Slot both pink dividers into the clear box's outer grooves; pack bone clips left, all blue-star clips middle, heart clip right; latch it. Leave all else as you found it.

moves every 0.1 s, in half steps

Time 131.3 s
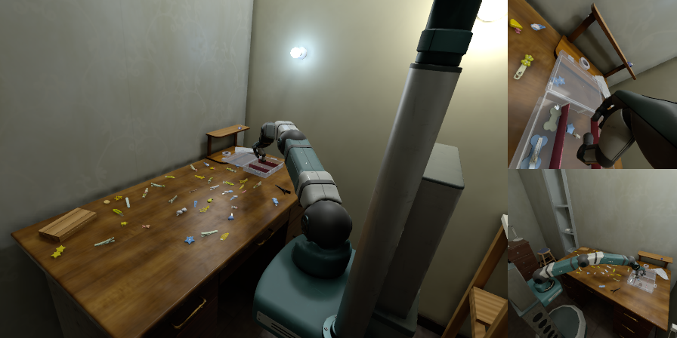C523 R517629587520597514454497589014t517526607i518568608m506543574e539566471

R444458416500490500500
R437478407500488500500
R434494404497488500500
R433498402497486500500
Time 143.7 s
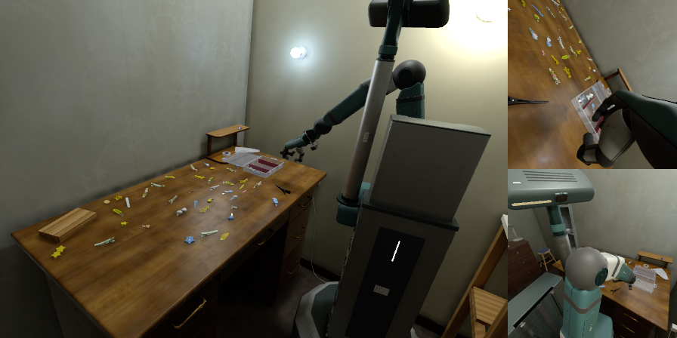C523 R551615554505597524406497534014t517526607i518568608m506543574e631506495

B505499585
B506499584
B506499582
B505499577
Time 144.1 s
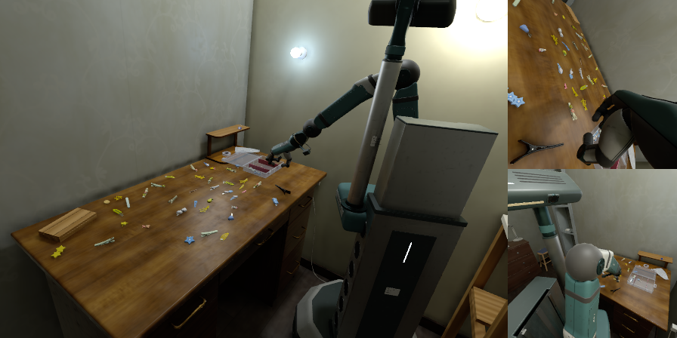C523 R534615532500597524401497512014t517526607i518568608m506543574e625506493

B505499571
B504499561
R501500502 B504499552
B503499540
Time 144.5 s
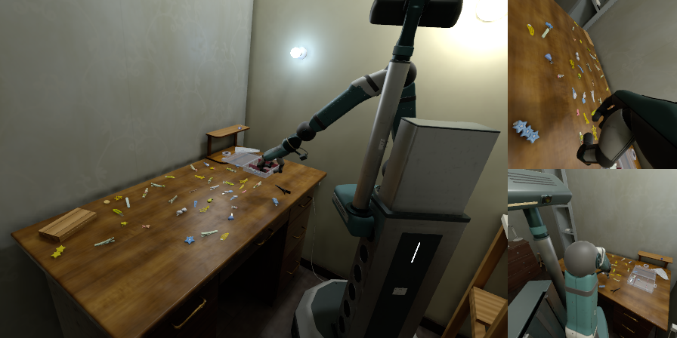C523 R526615515496597524400497496014t517526607i518568608m506543574e621506491

B503499527
R501500502 B502499514
R501500502
hold
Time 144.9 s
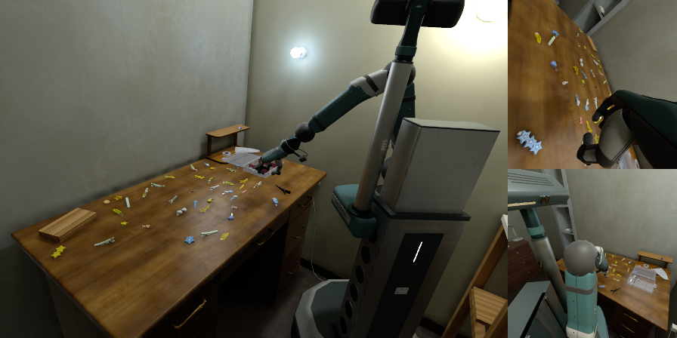C523 R524615511495597524400497492014t517526607i518568608m506543574e620506490

hold
hold
hold
hold
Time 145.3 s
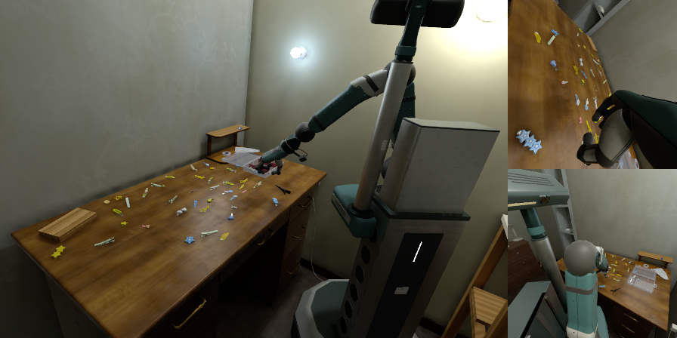C523 R524615511495597524400497492014t517526607i518568608m506543574e620506490

R508514501 B500500500
R517532501
R527550501500502500500
R534562500
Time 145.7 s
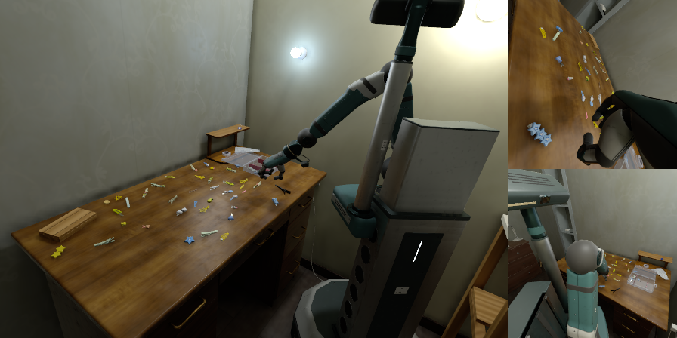C523 R528622511495597524400497493014t517526607i518568608m506543574e618507491

R535566501500502500500
R531560502500502500500
R524546501
R516528500500502500500
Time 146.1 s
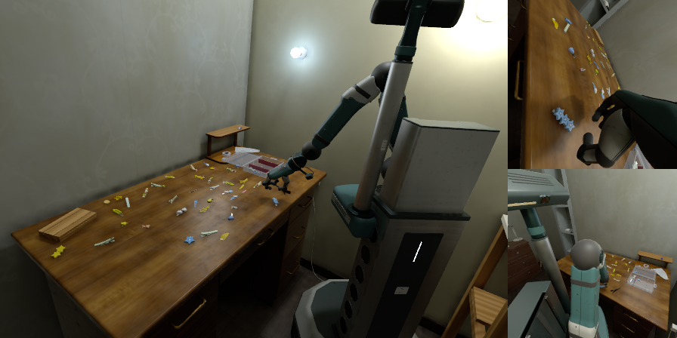C523 R534633511496597524400497494014t517526607i518568608m506543574e612509493

R508516501
R504508502
R503506500
R503502500
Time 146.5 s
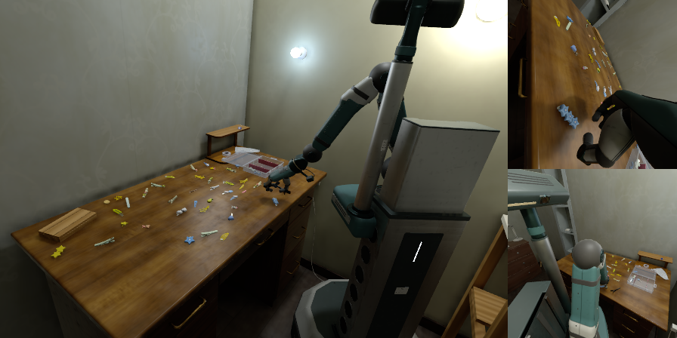C523 R535635512496597524400497494014t517526607i518568608m506543574e611509493

hold
hold
R501506489496502501500
R503512476493502501500
R504520465492502499500
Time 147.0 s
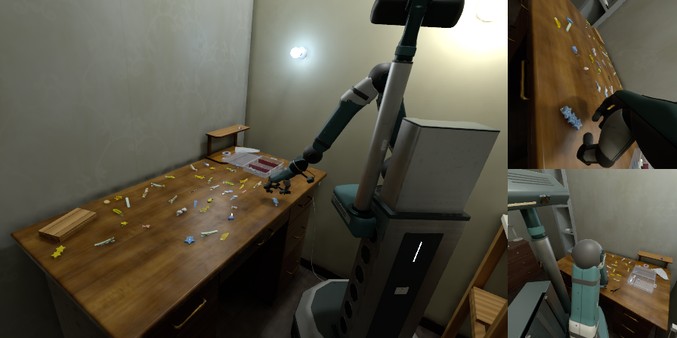C523 R535636509496598522400497496014t517526607i518568608m506543574e610510493

R504524465490502501500
R502526475
R501524486
R500518494
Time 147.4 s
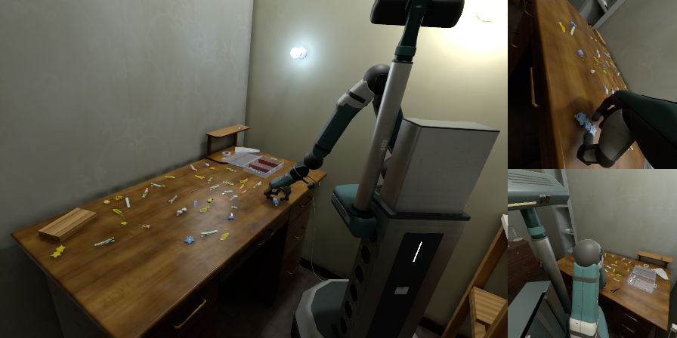C523 R536641504496598518400496497014t517526607i518568608m506543574e605511492

R500514497
R499508498
R500506500
hold
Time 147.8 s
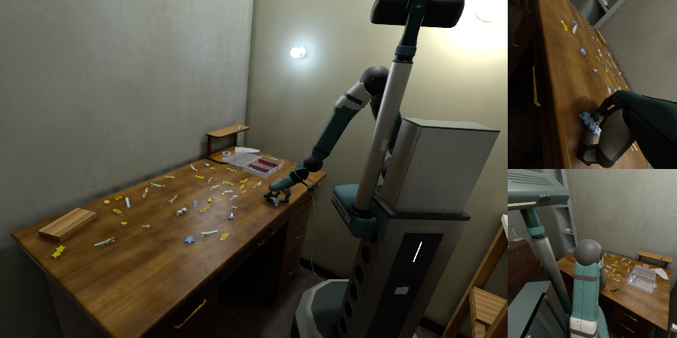C523 R535643504495598517400496496014t517526606i518568608m506543574e604512493

hold
Rt500505500i500495500
hold
Ri500495500
Ri501495500
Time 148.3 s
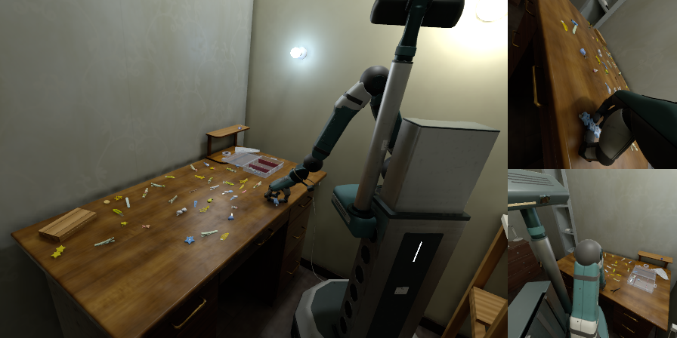C523 R535643504495598517400496497008t517530606i518563608m506543574e603512493

Ri501495500
Rt501502500i501495500
Rt500503500i500495500
Rt501500500i499500500
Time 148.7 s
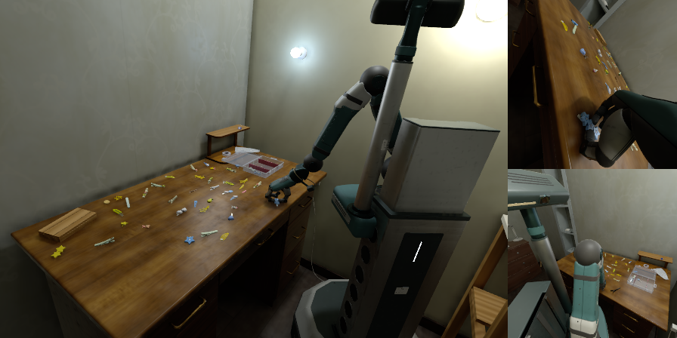C523 R535643504495598517400496497004t517532606i518558608m506543574e603512493

Rt500501499i500499499m500500499
Rt501503498i501497498m500500497
hold
R500496500t500503499m500500497
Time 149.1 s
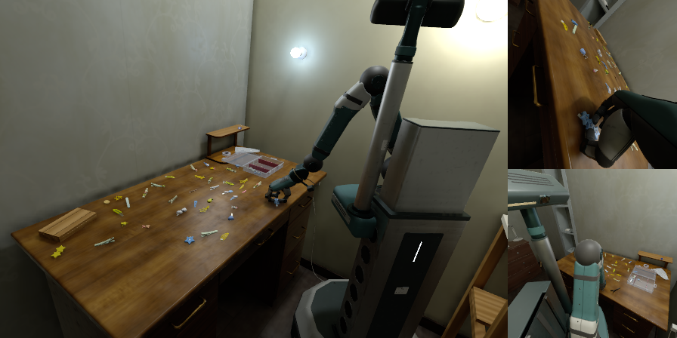C523 R535643504495598517400496497002t518533605i519558607m507543571e603512493

R500490500i500496499m500500497
R500482500m500500497
R501476502
R501468502t500501500m500500497
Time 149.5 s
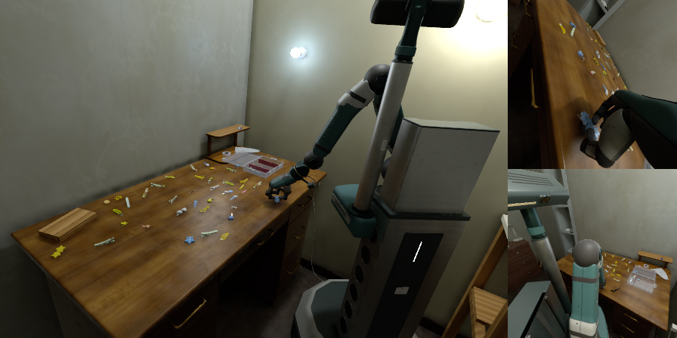C523 R536640504495598517400496496002t518534606i518558608m507543568e607511492

R500464500t500499500i501497498m500500497
R500468500m500501498
R500476500m500501500
Ri500498499m500500502
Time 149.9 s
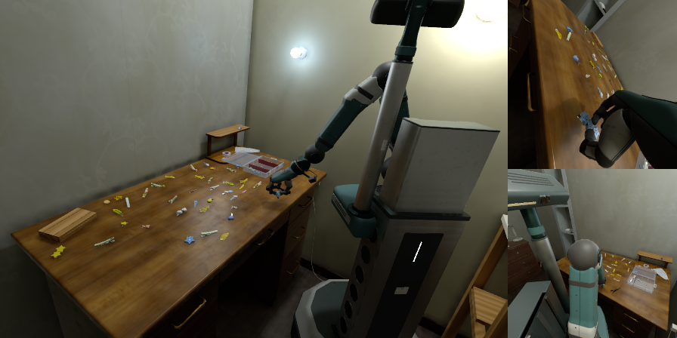C523 R535634504495598517400496496004t518532606i519558607m507544566e613508491

hold
hold
R497498524500504500500
R493496551503510500500
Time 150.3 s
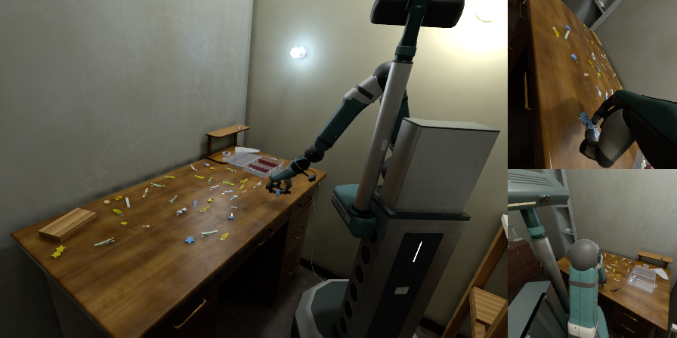C523 R535633507496598518400496499003t518532606i518558607m507544567e613508491

R491494582506514500500
R489494604508516501500
R488492615508516501500
R488492618510516499500t499502500i500497499
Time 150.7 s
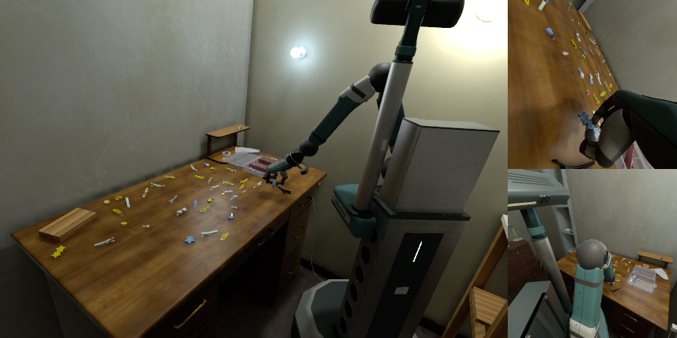C523 R532632527498597523401496509003t518532606i518558607m507544567e611510497

R488490618510516499500t499502499m500501499
R489492620509514498500i501496498m500501498
R487492621509514498500t500503498m500500497
R487492621509512498500t500502499m500500497
